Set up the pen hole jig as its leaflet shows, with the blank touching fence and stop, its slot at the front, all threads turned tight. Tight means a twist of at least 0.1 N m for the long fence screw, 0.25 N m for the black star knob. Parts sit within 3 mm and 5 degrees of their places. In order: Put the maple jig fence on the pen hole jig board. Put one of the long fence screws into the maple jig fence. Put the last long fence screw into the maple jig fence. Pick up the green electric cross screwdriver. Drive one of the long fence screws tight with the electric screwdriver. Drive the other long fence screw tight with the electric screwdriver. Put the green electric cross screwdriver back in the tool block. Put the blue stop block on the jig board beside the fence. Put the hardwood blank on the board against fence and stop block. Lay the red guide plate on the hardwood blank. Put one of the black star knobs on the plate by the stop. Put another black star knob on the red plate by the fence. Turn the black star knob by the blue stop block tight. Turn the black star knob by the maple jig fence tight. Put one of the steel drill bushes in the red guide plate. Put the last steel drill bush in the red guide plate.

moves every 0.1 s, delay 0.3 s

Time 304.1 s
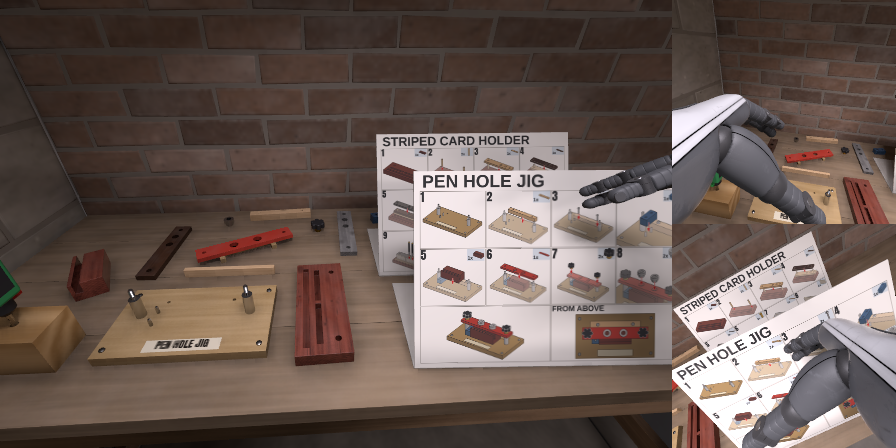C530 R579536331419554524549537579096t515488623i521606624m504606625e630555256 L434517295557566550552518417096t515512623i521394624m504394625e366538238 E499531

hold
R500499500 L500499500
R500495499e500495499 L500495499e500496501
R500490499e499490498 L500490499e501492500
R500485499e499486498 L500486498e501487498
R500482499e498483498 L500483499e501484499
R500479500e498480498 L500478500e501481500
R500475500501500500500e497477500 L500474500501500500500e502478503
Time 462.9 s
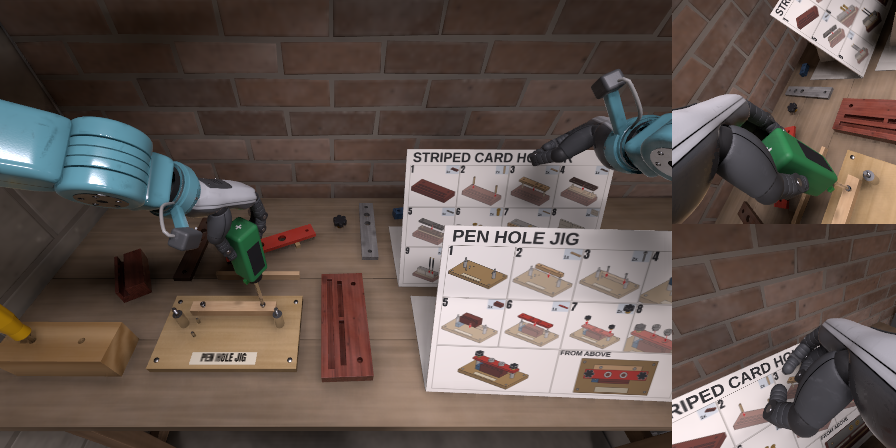C544 R583566361455571554577500564007t517531607i518563608m506543574e625561264 L464588332500600500447500415035t515480624i520430625m504429625e394505282 E500545

L499505500
L499506500
hold
hold
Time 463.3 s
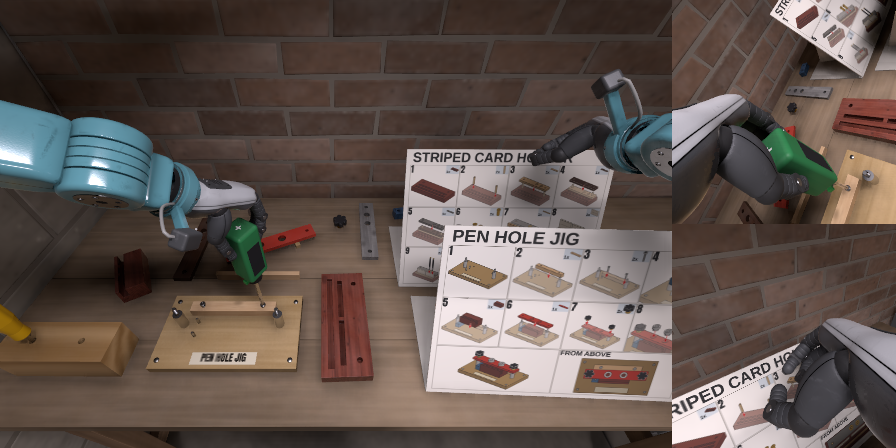C544 R583566361455571554577500564007t517531607i518563608m506543574e625561264 L464588332499600500447500415035t515480624i520430625m504429625e394505282 E500545

hold
hold
hold
hold
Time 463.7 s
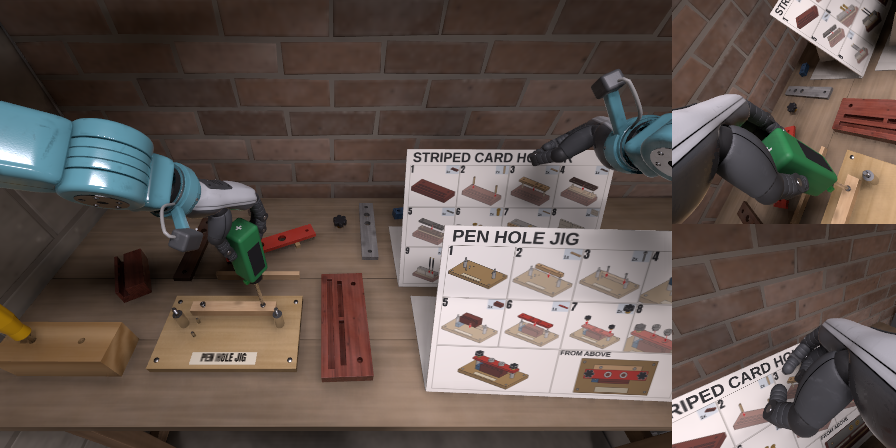C544 R583566361455571554577500564007t517531607i518563608m506543574e625561264 L464588332500600500447500415035t515480624i520430625m504429625e394505282 E500545

hold
L499506500
hold
hold
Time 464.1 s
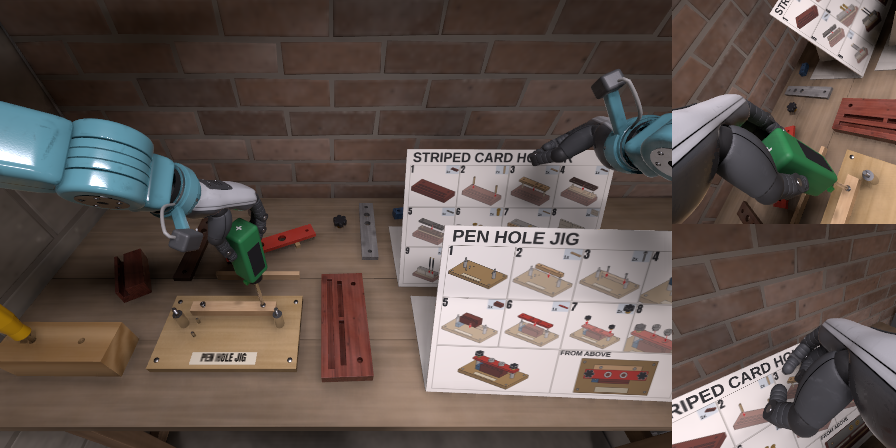C544 R583566361455571554577500564007t517531607i518563608m506543574e625561264 L464588332500600500447500415035t515480624i520430625m504429625e394505282 E500545

hold
hold
hold
hold
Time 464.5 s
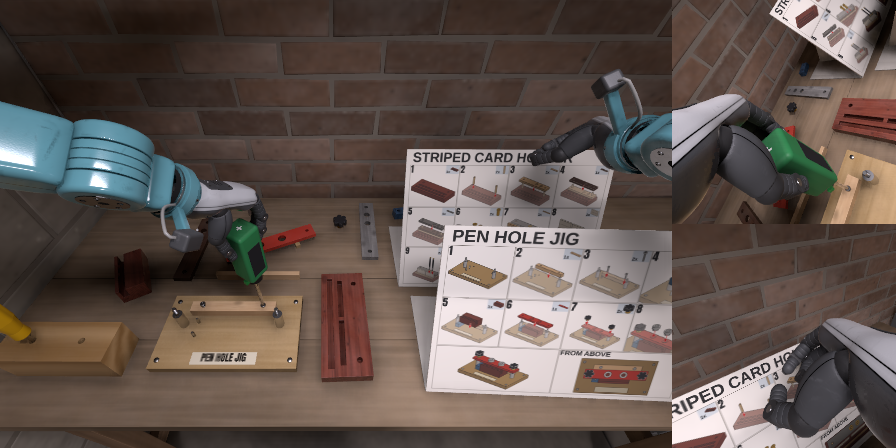C544 R583566361455571554577500564007t517531607i518563608m506543574e625561264 L464588332500600500447500415035t515480624i520430625m504429625e394506282 E500545

L499506499
hold
hold
hold
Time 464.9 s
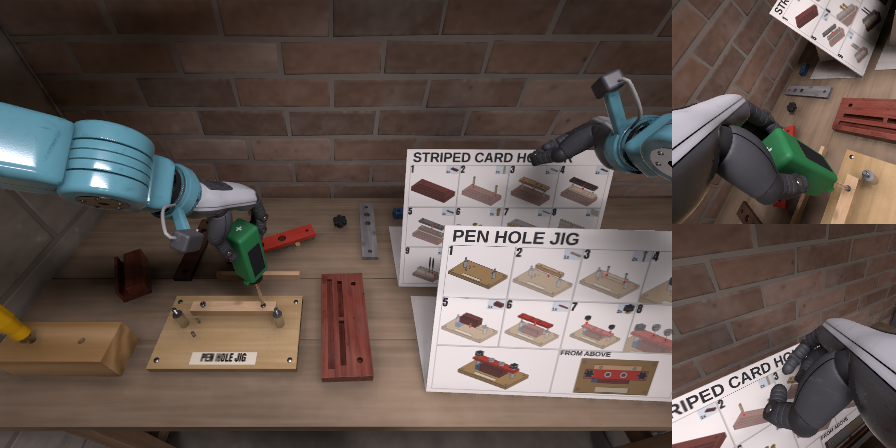C544 R583566361455571554577500564007t517531607i518563608m506543574e625561264 L464588332499600500447500415035t515480624i520430625m504429625e394506282 E500545

L500505499t495457483i501530489m501511496
Lt488457483m501508497
L501505499t483458483
L500506499
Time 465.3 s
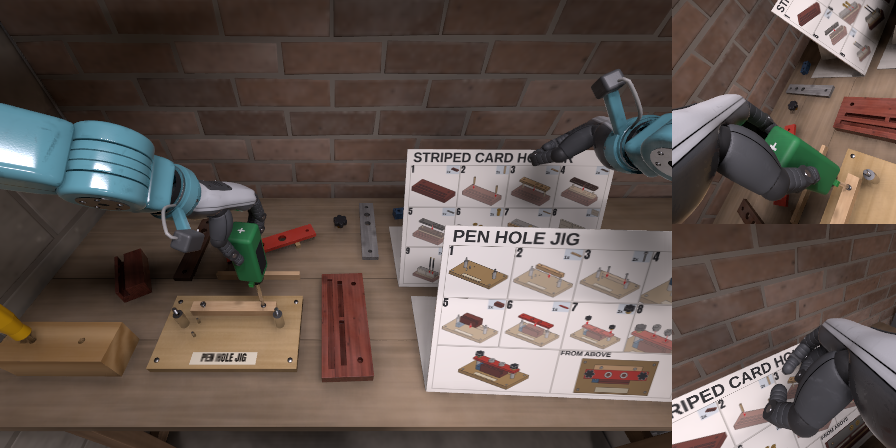C544 R583566361455571554577500564007t517531607i518563608m506543574e626561264 L464588332500600500448500414031t531479624i518430625m504436624e394506282 E500545

L500506499t481458483
Lt480458482
Lt479457482i502531488
hold
Lt479457482i499529490
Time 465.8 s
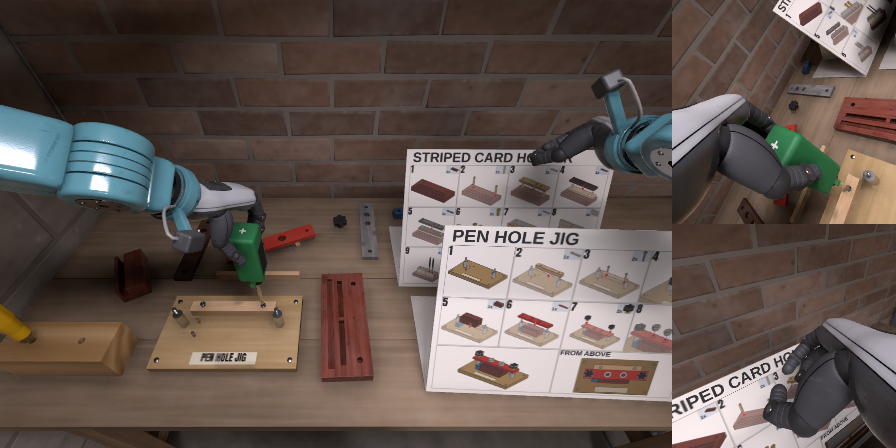C544 R583566361455571554577500564007t517531607i518563608m506543574e625561264 L464589332500600500449500414031t531479624i518429625m504436624e393506283 E500545

Li493526490
hold
Lt485455482i496528490m501510496
Li500529489
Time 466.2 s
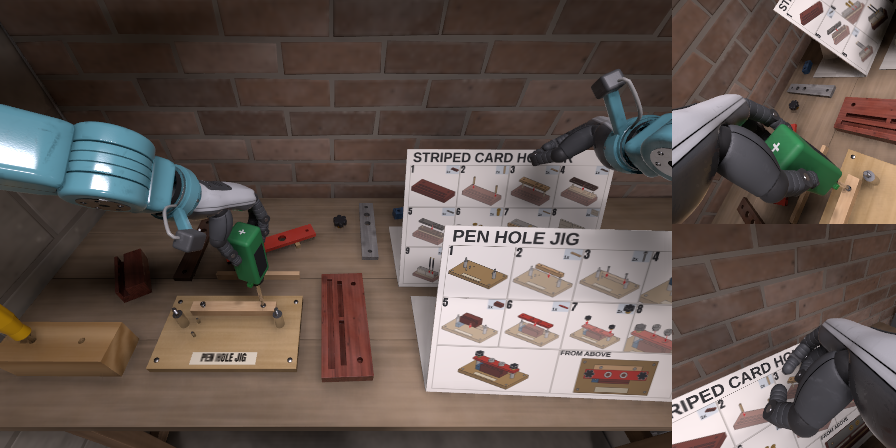C544 R583566361455571554577500564007t517531607i518563608m506543574e625561264 L464588332500600500450500414034t524482624i526430625m504434624e393506283 E500545

L498506501500502500500
L498505501500498500500
L499503500500493500500
L499501500500490501500
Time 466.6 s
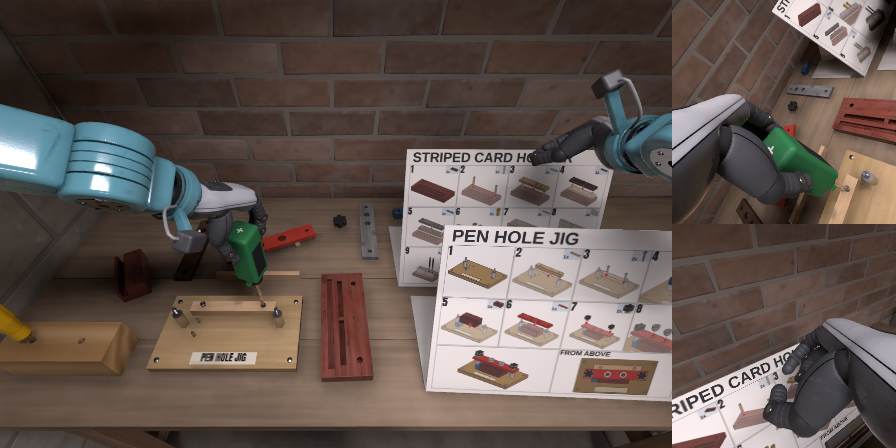C544 R583566361455571554577500564007t517531607i518563608m506543574e625561264 L464588332500600500449500414035t520481624i521430625m504433625e394506283 E500545

L499498500500489501500
L499497501501490500500t491456482i497528490m501513495
L500495501501491500500
L500494500500491500500
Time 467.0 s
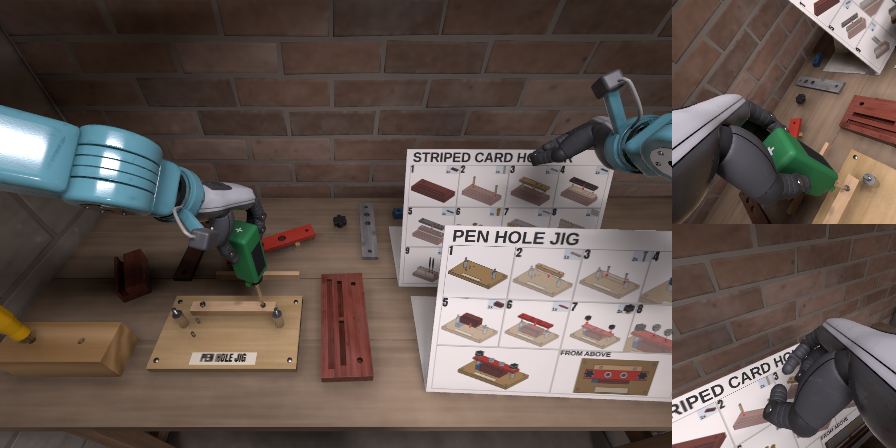C544 R583566361455571554577500564007t517531607i518563608m506543574e625561264 L464588332500600499464499407035t514481624i524430625m504430625e395506284 E500545

L500494500500490500500t498457483m501516494
L500494500501491500500
L500493500501492501500t502458484
L500493500500492501500t504458484e504499503
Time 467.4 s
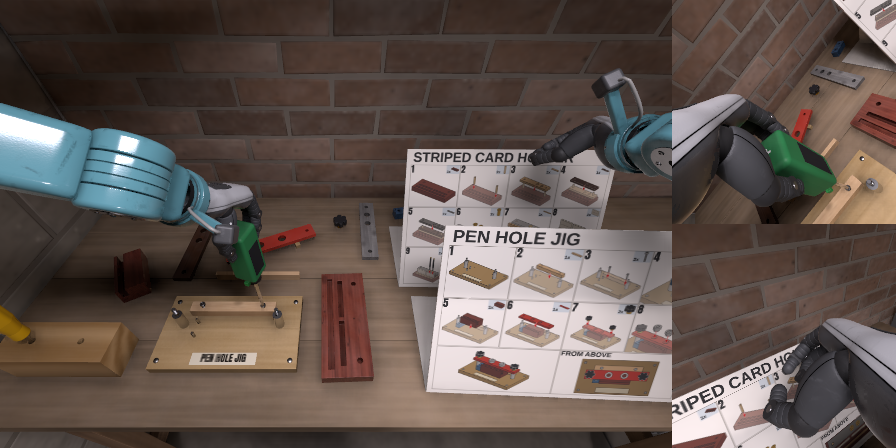C544 R583566361455571554577500564007t517531607i518563608m506543574e626561264 L464588331500600500478500402035t508480624i523431625m505429626e397506285 E500545

L500492500500492500500t513457483i497527489m498516494e502501502
L500492499500495500500e501500500
hold
hold
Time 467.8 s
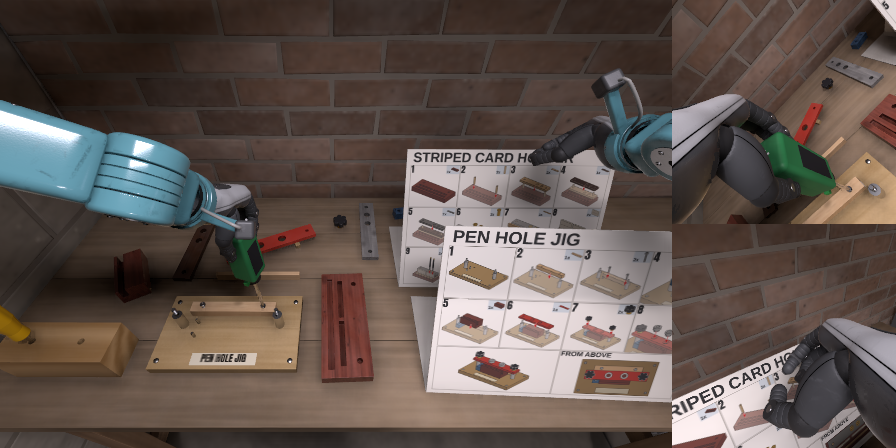C544 R583566361455571554577500564007t517531607i518563608m506543574e626561264 L464587332500600501492501400034t502479623i523433625m506428626e399506287 E500545

L500501500
hold
Lt508456483m501515495
hold
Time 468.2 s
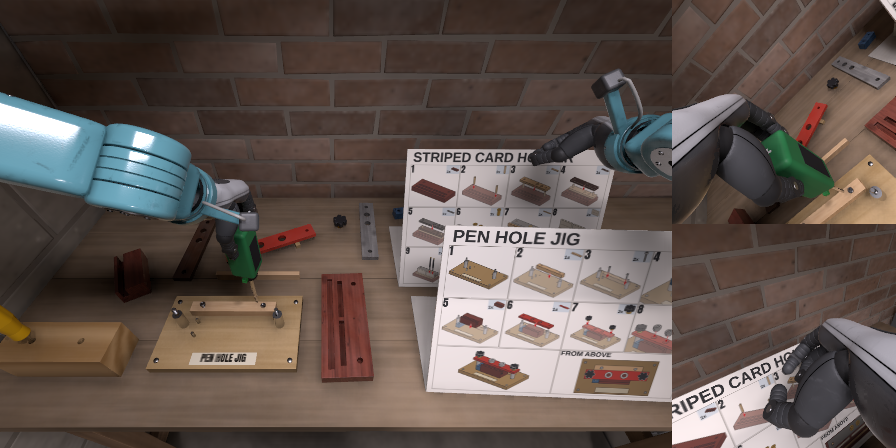C544 R583566361455571554577500564007t517531607i518563608m506543574e626561264 L464586332500600501495501400035t509481624i521432625m504429625e399506287 E500545

L500500500
L500500499t507456483
hold
hold
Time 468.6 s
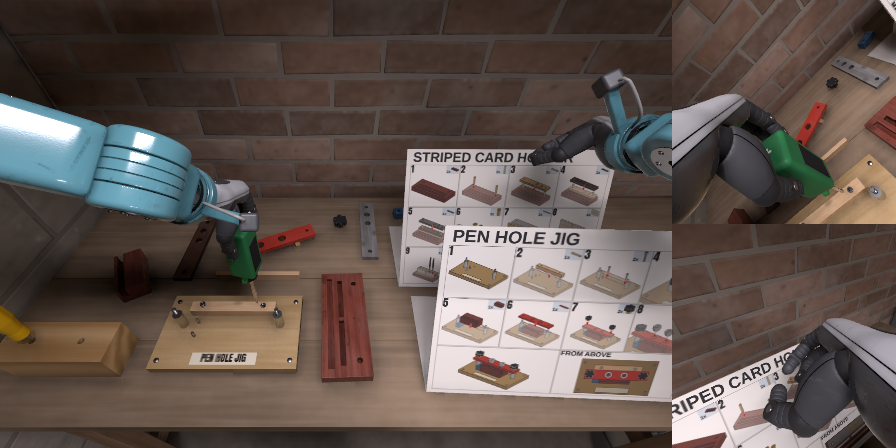C544 R583566361455571554577500564007t517531607i518563608m506543574e626561264 L464586332500600500495500400035t508480624i521432625m504429625e399506287 E500545

hold
L500494500
L498488500
L487483500500501500500t509457484
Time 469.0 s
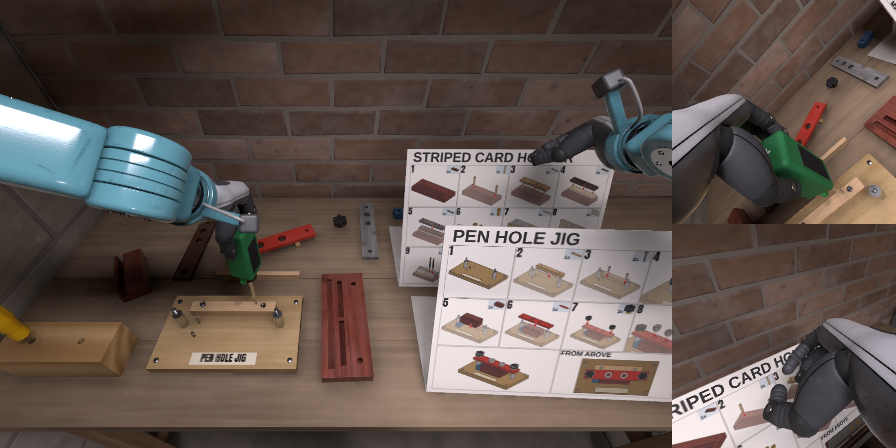C544 R583566361455571554577500564007t517531607i518563608m506543574e626561264 L464586332500600500495500400035t505480623i521432625m504428625e399506287 E500545

L475483500500502499500
L463492499500502499500
L457501499500503498500
L456506499500503498500
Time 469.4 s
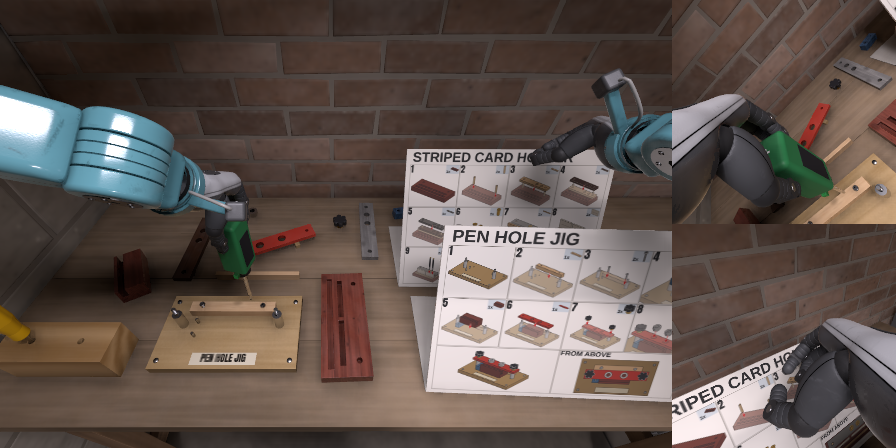C544 R583566361454571554577500564007t517531607i518563608m506543574e625561264 L458581332500600500494500400035t504480623i521432625m504428625e393504281 E500545

L458506500500503499500
L468505500
L479503500500501500500
L490501500t510458484
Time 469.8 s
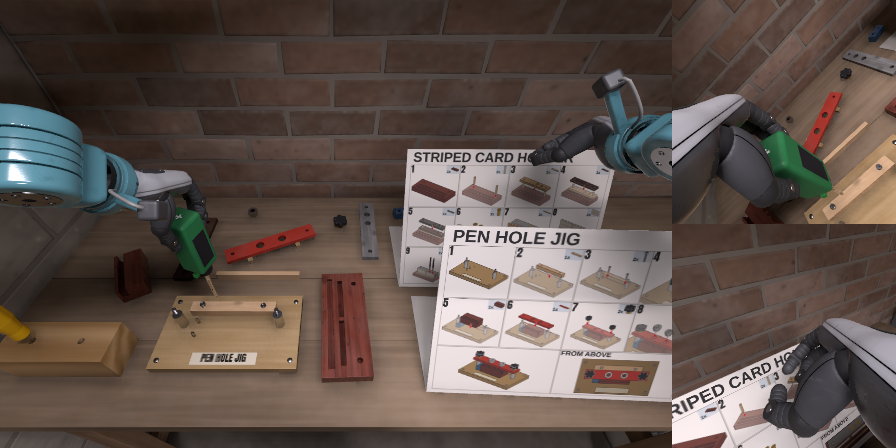C544 R583566361455571554577500564007t517531607i518563608m506543574e626561264 L443582331503600500490501401035t504480623i521432625m505428625e382510271 E500545

hold
hold
hold
hold
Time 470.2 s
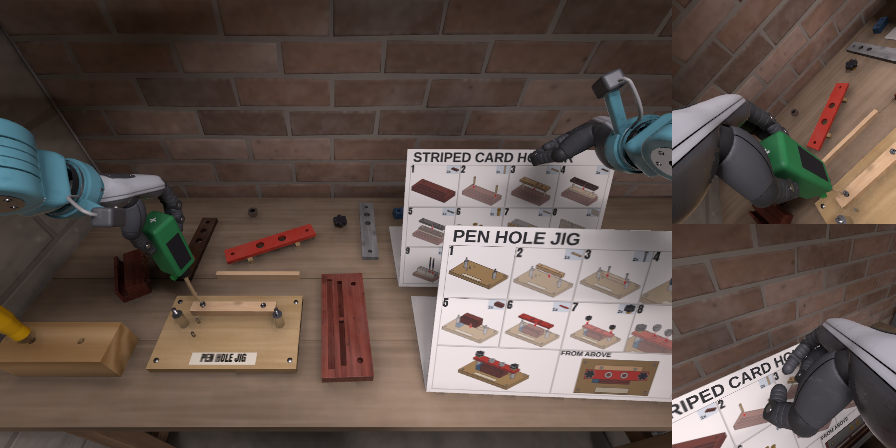C544 R583566361455571554577500564007t517531607i518563608m506543574e626561264 L435584332503600500488501401034t503480623i521432625m505428625e375515263 E500545

hold
L500498500
hold
hold
hold
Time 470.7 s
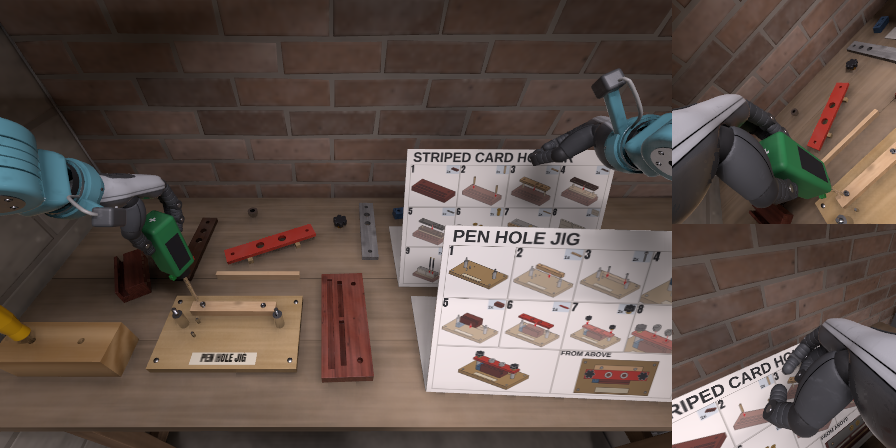C544 R583566361455571554577500564007t517531607i518563608m506543574e626561264 L435584332503600500488501401034t502479623i521433625m505428625e375515263 E500545

L501499500
L502500500
L503501501
L503502501
L502502501
L501503500
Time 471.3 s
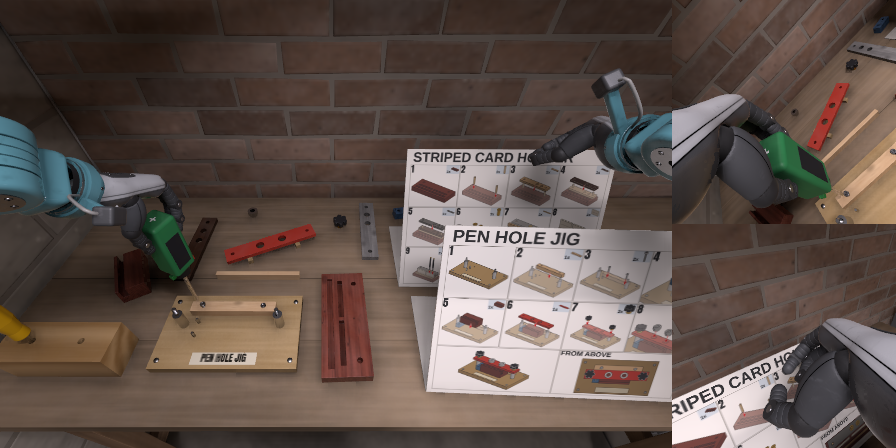C544 R583566361455571554577500564007t517531607i518563608m506543574e626561264 L435584332503600500488501401034t502479623i521433625m505428625e375515263 E500545

L501502500
L501502500
L500502500
L500503500
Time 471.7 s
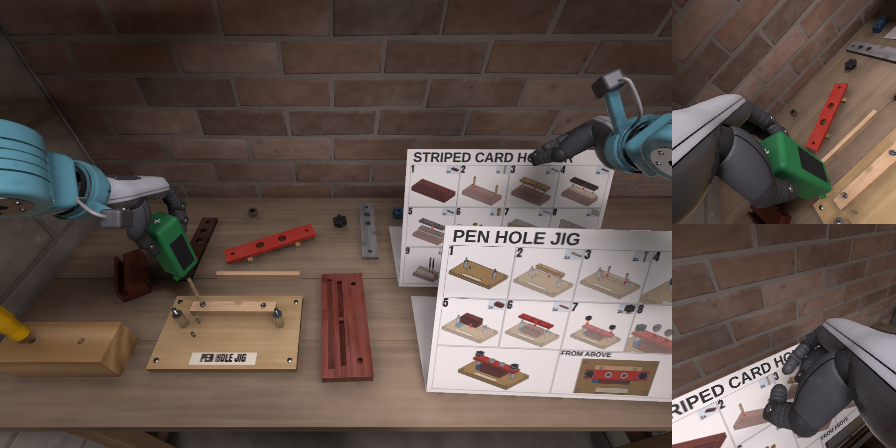C544 R583566361455571554577500564007t517531607i518563608m506543574e626561264 L436585332503600500488501401034t502479623i521433625m505428625e376515265 E500545

hold
L500501500
hold
hold
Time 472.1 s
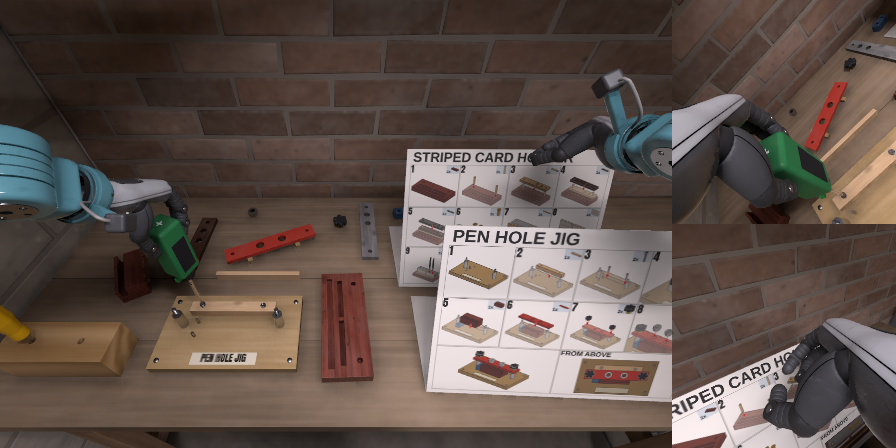C544 R583566361455571554577500564007t517531607i518563608m506543574e626561264 L436586332503600500488501401034t502479623i521433625m505428625e376515265 E500545

hold
L500500500
L501503500
L501505500
L500507499
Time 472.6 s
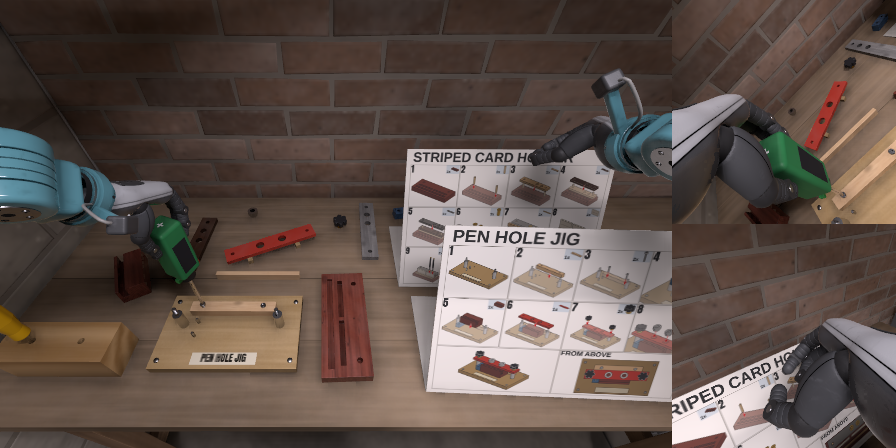C544 R583566361455571554577500564007t517531607i518563608m506543574e626561264 L436587332503600500488501401034t502479623i521433625m505428625e376515265 E500545

Lt514459485m500517494
hold
hold
L499505499
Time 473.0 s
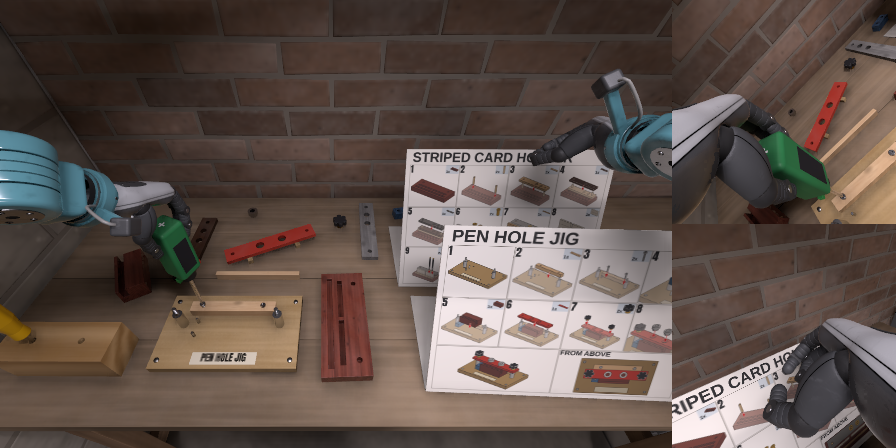C544 R583566361455571554577500564007t517531607i518563608m506543574e625561264 L436587333503600501488501401034t500479622i521433625m505428625e376515266 E500545

hold
hold
hold
L499506500
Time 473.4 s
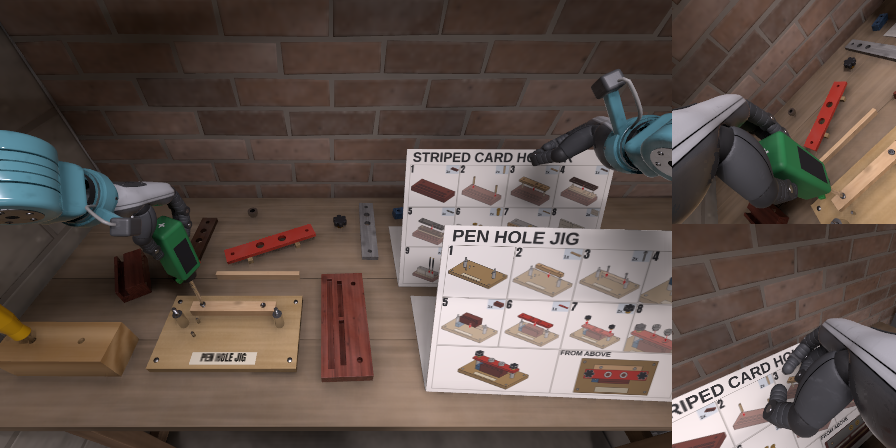C544 R583566361455571554577500564007t517531607i518563608m506543574e625561264 L436587332503600501488501401034t502479623i522433625m505428625e376515266 E500545

L499505500500500499500
L499505499
hold
L499506499
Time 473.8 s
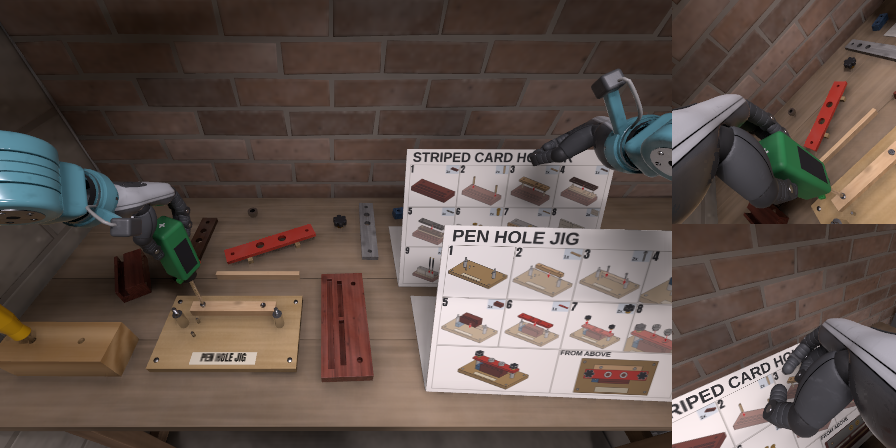C544 R583566361455571554577500564007t517531607i518563608m506543574e625561264 L436588333503600501488501401034t502479623i522433625m505428625e376515266 E500545

hold
hold
L499505500
Lt514458485
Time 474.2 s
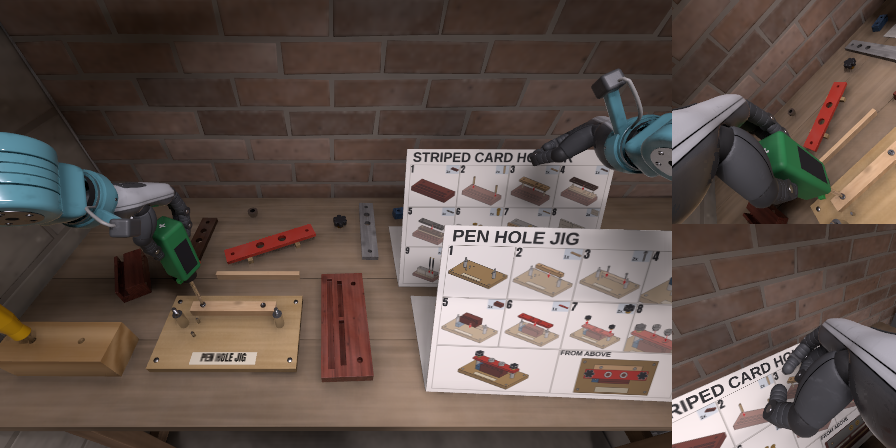C544 R583566361455571554577500564007t517531607i518563608m506543574e625561264 L436588332503600501488501401034t502479623i522433625m505428625e376515266 E500545

hold
L499506499
hold
hold
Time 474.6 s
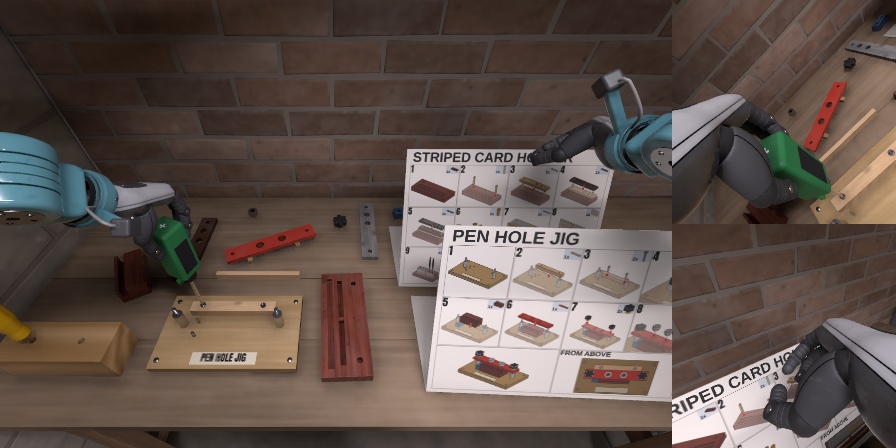C544 R583566361455571554577500564007t517531607i518563608m506543574e625561264 L436588333503600501488501401034t502479623i522433625m505428625e376515266 E500545

hold
hold
hold
hold
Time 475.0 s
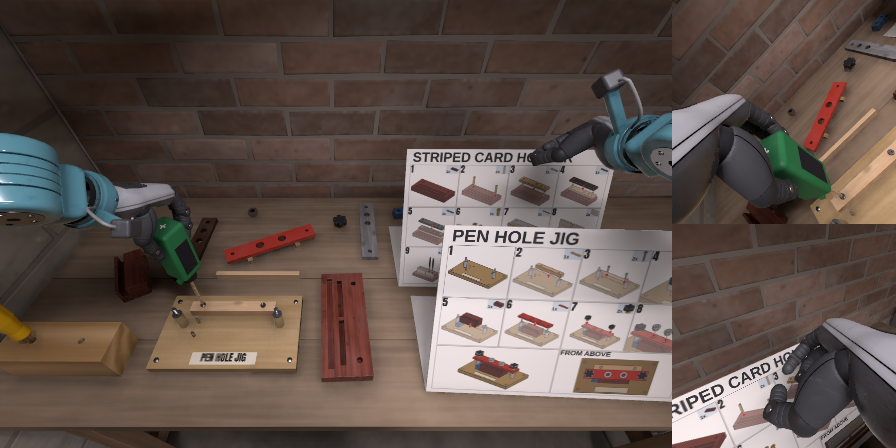C544 R583566361455571554577500564007t517531607i518563608m506543574e625561264 L436588332503600501488501401034t502480623i522433625m505428625e376516266 E500545

hold
L499506500
hold
hold
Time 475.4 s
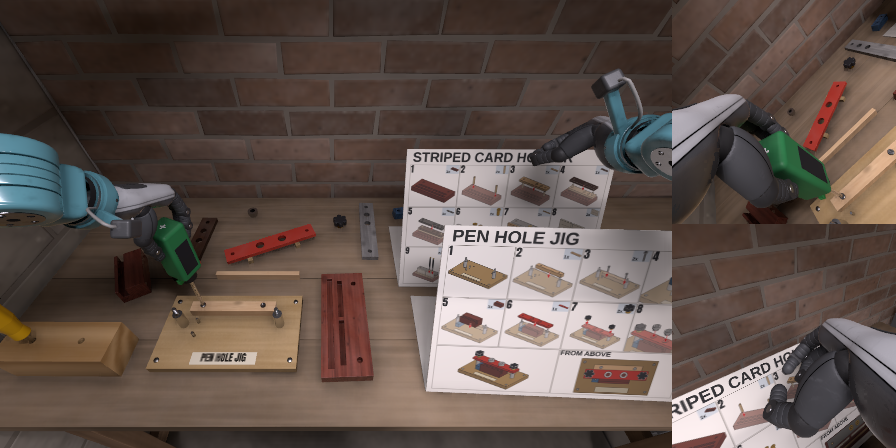C544 R583566361455571554577500564007t517531607i518563608m506543574e625561264 L436588332503600501488501401034t502480623i522433625m505428625e376516266 E500545

hold
hold
L499506499
hold
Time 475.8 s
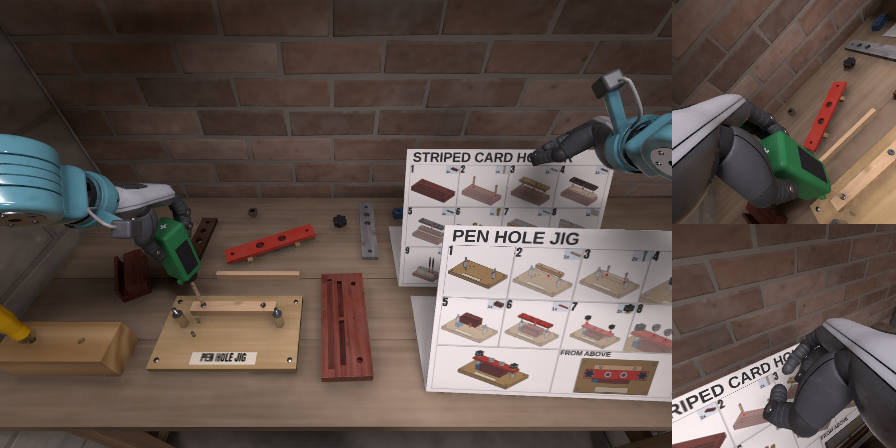C544 R583566361455571554577500564007t517531607i518563608m506543574e625561264 L436588333503600501488501401034t502480623i522433625m505428625e376516266 E500545

hold
hold
hold
Lt511457484m500515495
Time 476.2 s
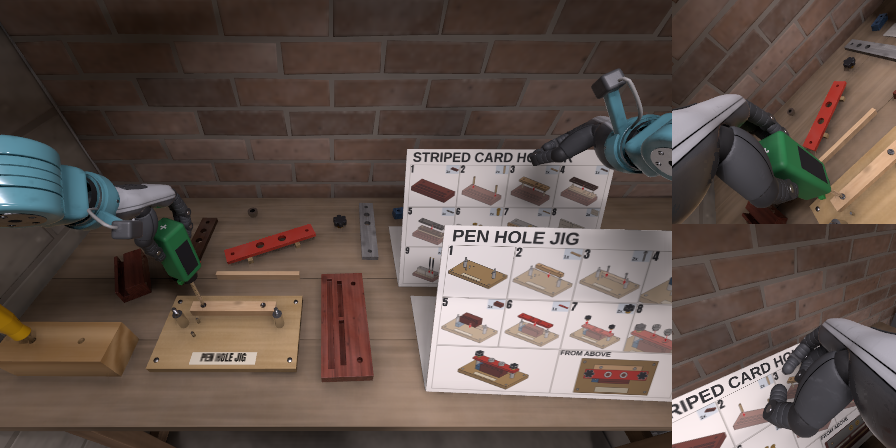C544 R583566361455571554577500564007t517531607i518563608m506543574e625561264 L436588333503600501488501401034t502480623i522433625m505428625e376516266 E500545

Lt501455483i499529489m501511497
Lt491454482m501506499
Lt490454481i502529488m501506498
Lt490455481i504530488m501508497
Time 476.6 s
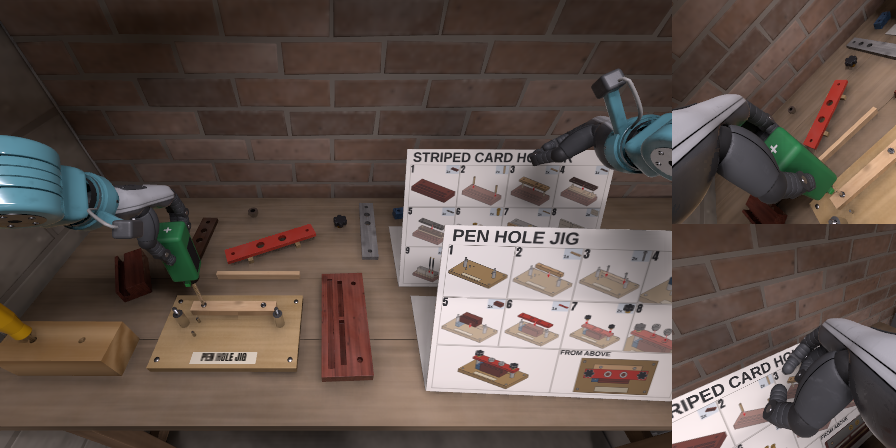C544 R583566361455571554577500564007t517531607i518563608m506543574e626561265 L436588332504600501490501401035t521482625i518431625m504434624e376516267 E500545

L499506500
Lt488455481i500530488
hold
hold
